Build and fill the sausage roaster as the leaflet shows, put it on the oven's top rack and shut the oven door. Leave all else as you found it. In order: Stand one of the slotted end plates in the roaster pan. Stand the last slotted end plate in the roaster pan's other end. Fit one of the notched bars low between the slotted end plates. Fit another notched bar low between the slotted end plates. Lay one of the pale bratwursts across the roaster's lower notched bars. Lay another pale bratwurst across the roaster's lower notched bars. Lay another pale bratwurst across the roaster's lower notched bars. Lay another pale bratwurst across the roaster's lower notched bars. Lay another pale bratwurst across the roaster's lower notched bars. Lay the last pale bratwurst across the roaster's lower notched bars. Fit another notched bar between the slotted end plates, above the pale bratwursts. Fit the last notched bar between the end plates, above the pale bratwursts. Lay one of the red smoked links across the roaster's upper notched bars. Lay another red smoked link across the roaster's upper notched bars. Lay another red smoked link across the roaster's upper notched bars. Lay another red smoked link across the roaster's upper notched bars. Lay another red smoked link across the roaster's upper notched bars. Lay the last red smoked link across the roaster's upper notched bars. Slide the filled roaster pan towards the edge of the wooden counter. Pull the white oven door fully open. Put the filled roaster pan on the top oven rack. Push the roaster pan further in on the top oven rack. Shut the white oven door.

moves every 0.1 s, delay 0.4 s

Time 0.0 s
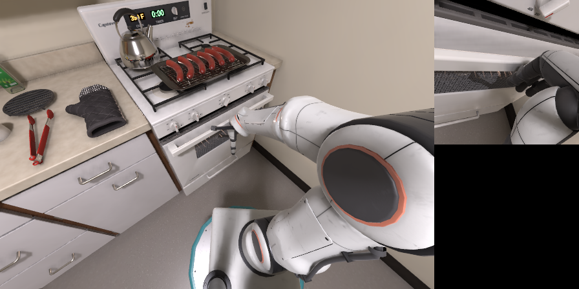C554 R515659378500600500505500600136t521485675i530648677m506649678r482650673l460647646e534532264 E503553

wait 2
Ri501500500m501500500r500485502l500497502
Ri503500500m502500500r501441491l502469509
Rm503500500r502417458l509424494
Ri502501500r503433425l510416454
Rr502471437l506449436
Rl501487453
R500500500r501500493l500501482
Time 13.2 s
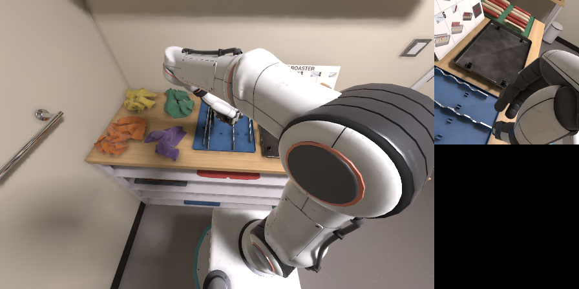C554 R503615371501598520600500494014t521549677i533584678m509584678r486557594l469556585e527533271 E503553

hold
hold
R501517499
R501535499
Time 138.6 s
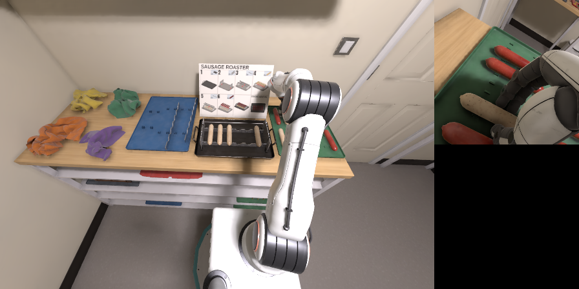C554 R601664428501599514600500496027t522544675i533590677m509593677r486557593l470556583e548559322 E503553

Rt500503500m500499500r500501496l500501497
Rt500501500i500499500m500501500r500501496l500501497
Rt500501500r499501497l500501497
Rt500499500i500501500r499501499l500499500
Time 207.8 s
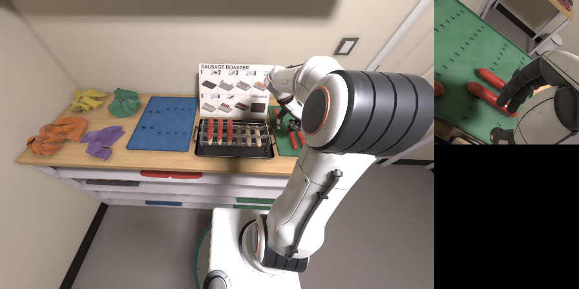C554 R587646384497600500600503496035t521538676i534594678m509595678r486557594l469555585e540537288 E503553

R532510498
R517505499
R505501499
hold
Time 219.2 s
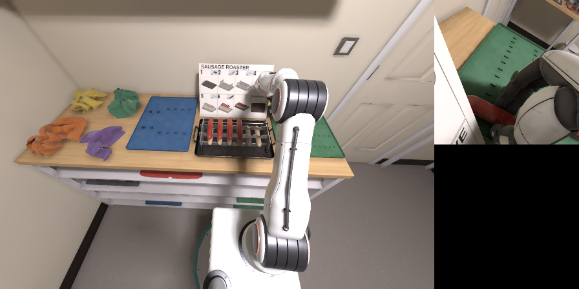C554 R588664429505599514600496495022t522545677i534588678m509589678r486557592l470556583e541560323 E503553

R491467481500500501500r500501496l500501497
R482466477
R474467476r500501496l500501497
R470470475499500502500
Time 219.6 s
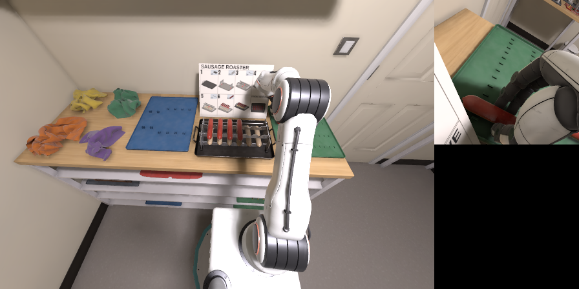C554 R587657426504599515600496495021t522545677i534588678m509588678r486557586l470558577e541556320 E503553

R467474473r499501497l500501497
R464478471499500502500
R463487470499500502500r499502498
R462493469499500502500
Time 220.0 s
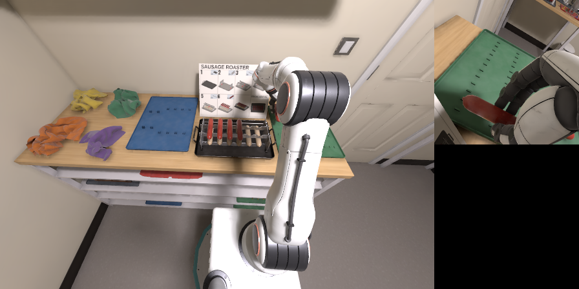C554 R578645417503599515600498495021t522545677i534588678m509588678r486558582l470559574e537546307 E503553

R462497468499500502500
R461499468499500502500
R461502468499500503500
R461503469
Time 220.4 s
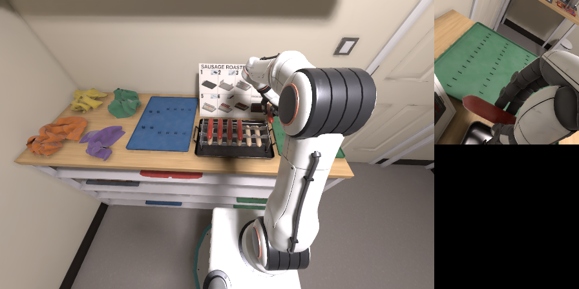C554 R561639404501599516600500495021t522545677i534588678m509588678r485560580l469560572e532539294 E503553

R469504474
R476504480499500502500
R487503488
R497500496
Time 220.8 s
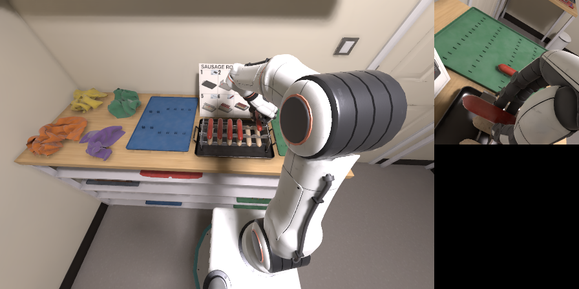C554 R544639391499599516600502495021t522545677i534588678m509588678r485560580l469560572e530535284 E503553

R500500499
hold
hold
hold
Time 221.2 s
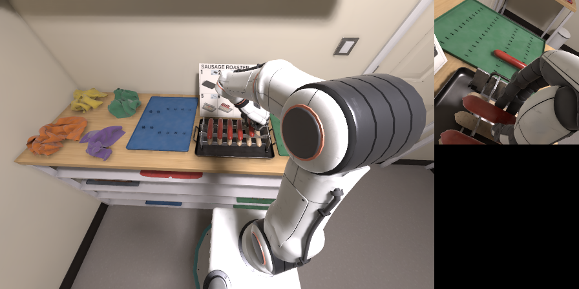C554 R537640385498599516600503495021t522545677i534588678m509588678r485560580l469560572e529534281 E503553

R500508499502500500500
R500516499504500500500
R500518499
R500513499502500500500
R500506499
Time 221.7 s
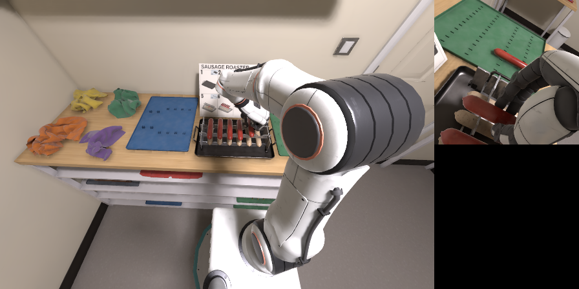C554 R537641386497599515600503495021t522545677i534588678m509588678r485560580l469560572e529534281 E503553

R501501499
hold
hold
R500499499t501509498i499496499m500495498r500501499
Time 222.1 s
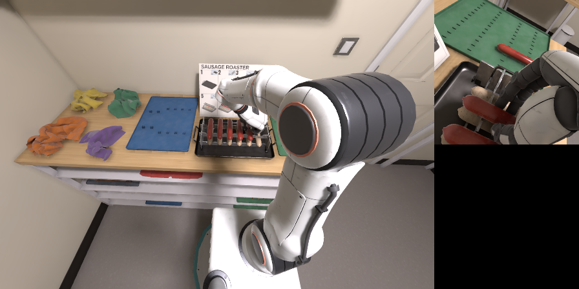C554 R537648386498598519600503495021t522545677i534588678m509588678r485560580l469560572e528535282 E503553

Rt500503499i500499499m500498499
R500498499t500499500i500501500m500501500r500499500
Rt500499500i500501500m500501500r500499500
R501498499t500498500i500502500m500502500
R502496499t500498500i500502500m500502500
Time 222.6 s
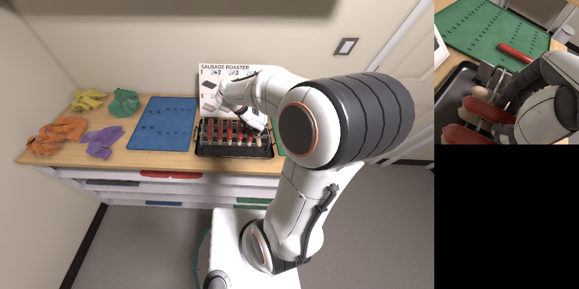C554 R537648386498598519600503495021t522545677i534588678m509588678r486560580l469560572e528535282 E503553

R506486498t500495500i500505500m500505500r500500502l500499502
R513477496499500500500i500504500m500504500r500497504
R528480497497500499500r500498508l501497507
R543489499496500498500r500499505l501499504
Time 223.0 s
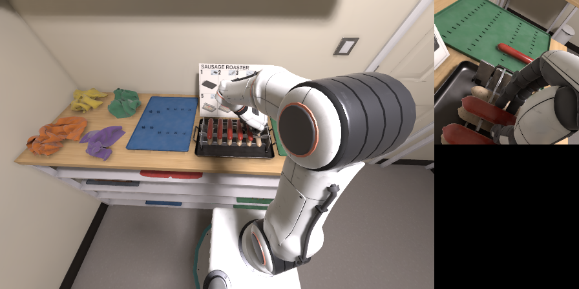C554 R537648385498598519600503495026t521543677i534590678m509591678r486559580l469559572e529535282 E503553

R550496500496500498500r500500504l501498507
R550500500496500498500r500500503l501499506
R550504500496501497500r500500503l501498504
R550508499496501496500r500500503l500500502
